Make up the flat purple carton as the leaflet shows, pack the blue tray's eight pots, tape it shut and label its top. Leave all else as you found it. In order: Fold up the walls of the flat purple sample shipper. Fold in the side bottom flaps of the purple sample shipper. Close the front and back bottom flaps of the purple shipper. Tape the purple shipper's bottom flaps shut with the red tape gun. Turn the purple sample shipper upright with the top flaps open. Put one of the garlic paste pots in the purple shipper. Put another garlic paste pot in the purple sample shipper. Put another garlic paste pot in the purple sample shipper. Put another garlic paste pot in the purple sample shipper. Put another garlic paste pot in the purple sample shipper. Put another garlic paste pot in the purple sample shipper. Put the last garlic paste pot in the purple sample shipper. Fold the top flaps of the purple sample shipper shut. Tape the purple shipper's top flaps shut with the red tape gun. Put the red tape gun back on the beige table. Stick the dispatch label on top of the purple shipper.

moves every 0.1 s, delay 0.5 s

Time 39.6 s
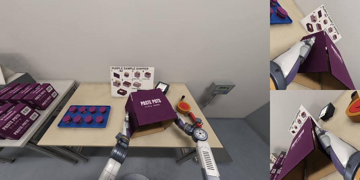C543 R551643336403509523524519595028t555604574i526641600m505653602r483642601l460623585e578637220 L506642328581508558558481421029t556396575i527359600m504347602r483355597l460377584e450635204 E500543

R487454504480500496500t495501501i500501498e518498521 L495455511480505495500i500504504m500503504r500503504l500501502e451517557
R483448506474502496500i500500498r499501497e514500538 L491449514475507494500i501501500r500503503l500500501e457514576
R479448507470505496500t496501501i500497502r500501498e517497555 L488447517472510494500t499500500i500504503m500502502r500504504e454506600
R475453509469507497500t497501501i501499499r500497502e515493570 L484451521470513495500t500499500i501501498l500499499e452491615
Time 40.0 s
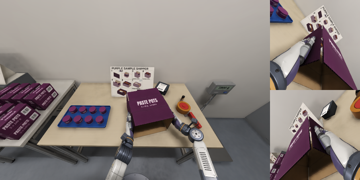C543 R546642336403509523525519595030t558603574i527643598m505654602r483644599l460623585e577637219 L509642328579510561562481424032t556396575i527355596m504344599r483353595l460376584e457634203 E500543

R472461510468508498500t497501501i501496502m500498502r500497502l501497503e504490578 L480459525469515496500m500502502r500502502e459478612
R471468510468509499500t498500501i501500497r500499498 L478465527468516497500t500500501i501502500m501503504r500503503l500501500e477470596
R472476510469509500500t499500500i501499498r500498499l500498501e490481576 L479474527469515498500t500501501i501501500m501504504l500501501e493468578
R473482511469510502500i501500497m501498503r500500498l500501499e498473570 L481480528469515498500m501504505l501500500e492462570
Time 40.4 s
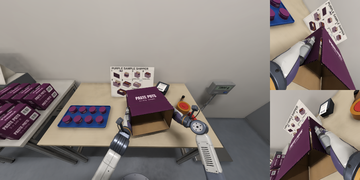C543 R543627337405520522529541587030t556604574i526644596m504655601r482645597l460623585e584636226 L506627332580519556559459430030t555396574i526356597m504346601r482354597l460377585e442639221 E500543

R476492513469510503500t501500500m501497503r500500498e506468558 L485489529469515499500i500501501m501504504r501504504l501502501e482455562
R479500515469509504500t501499501m501496504e508467548 L487497530469514500500t500500501m501505505r501504505e477448557
R482511517468507506500t502499501i500500502r500499501l500498501e508471537 L491509529468511502500t502501501i500501502l500501501e482448548
R486520518469506507500i499499504l500498502e508474529 L494519527468509503500t500500501m500505506r500504505e492451542
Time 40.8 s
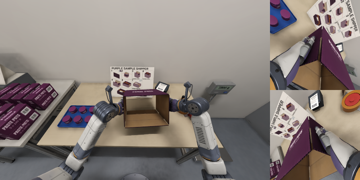C543 R535612341409534524542571556029t553605575i527644595m504654601r482645596l460622586e586632254 L497612340588535532547429447030t556396574i527356594m504345600r482354596l460376584e428633262 E500543

R492526517473504507500t502498502i499499503r500499503l500498502e508479520 L499523522472506502500i499501503l500501502e501459533
R496526514478503506500t502498502i499499503m500496505r500499503e507483514 L502523517478503502500r500505505l499500501e506468525
R497517508487501505500t502498502m500496505r500499503e504490508 L504515509488501501500t501501501i499502503m500506506e506482514
R498506503t502499501m500495506r500499503e503496502 L502505503e502493505
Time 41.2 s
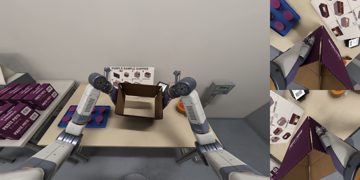C543 R526608346412543522546587514029t553605574i527644592m504656599r482646593l460625583e587621279 L490609350590543500541412475030t555396574i527356594m505345600r483354596l461378585e421616288 E500543

R503500499i500498503m500495506l500498502e510497497 L496499501499500498500i500502503l500499498e493495501
R509499498i500498503m500495506r500498503l500498502e518494495 L490498502i500502503m500505505e487492500
R513498498t502499500r500498503e520492494 L486497503t499500500i500501501r500503503e484491499
R514496497501501502500t499501499i500499500r500500501l500501500e520491493 L486495503501500498500i500499499m500500501r500498499l500499499e484491498
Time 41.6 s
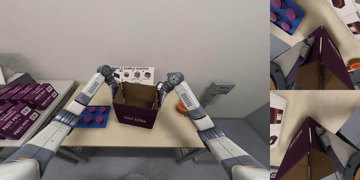C543 R524618352411544511541588477030t555604574i527645594m505655599r482646594l460624584e591611288 L487618359587543475546411506030t556396574i527356595m504346601r482355597l460377586e420599302 E500543

R511486494505501503500i500500499m500502497e522491491 L487486499504500495500m500497497r500496497e479493495
R508473491510500505500m500503496 L489473495507500491500m500496496r500497497l500498498e476497490
R506459488515500508500i500501499m500503496r500501498l500500499 L489459492511499486500r500498497l500498498e472501485
R506452486518500509500t501500500l500501498 L488451491513499484500m500498498r500498497
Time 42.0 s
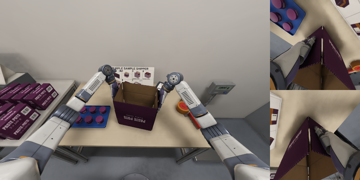C543 R525619352410543509539588473029t557603575i527643597m505652604r482645597l460622586e595608289 L485619361586543473547412510028t557397575i527358598m505350605r483358601l460378586e419595304 E500543

R507450486519500510500l500500499 L488450490514500483500r500498497
R507452488519500509500r500501498 L489453491513500484500
R505461490516500508500t501500500r500502497 L491461492511500487500l500501500
R504471493512500506500t499500500 L493470495508500490500l500501501
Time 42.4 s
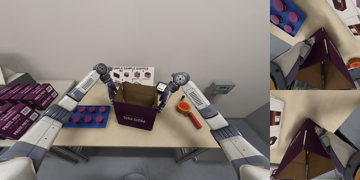C543 R530613350408538513535591479028t556604574i527643597m505651604r482645598l460623585e603605285 L480613360589538475541409505029t555396575i527357597m504349604r483356599l460377585e411592302 E500543

R502484496506500504500r500503497 L496484497504500494500r499497497l500501501
R501494499t497501500
Rt499500500r500503497 Lr500497497
Rt499500500r500502497 Lr500498498
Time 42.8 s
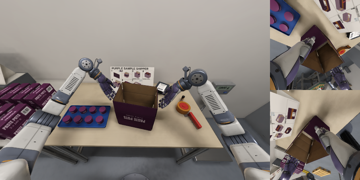C543 R532593345405522521523597503029t557604574i527643597m505653602r482643600l460623585e611604279 L476593357596522481520403488030t556397575i527357597m504347602r483357600l460376584e401594295 E500543

Lr500499498
R493500501 L507499499500501500500
R481499504r500501498 L519499498r500501501
R469502508500501500500r500501498 L531502497500501500500
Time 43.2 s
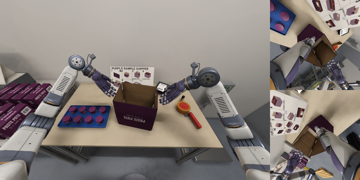C543 R533585343404514523518597514029t556604574i527643597m505653602r483645598l460623585e613604276 L474585355597514483511403480030t556397575i527357597m504347602r482355598l460377585e398594293 E500543

R462508510m500499502 L538510495500501500500
R460519509m500499502 L539521493
R464531508m499499502 L536533493m500502503
R473541506499501497500m499497504r499500500 L526542494500499503500m500503503
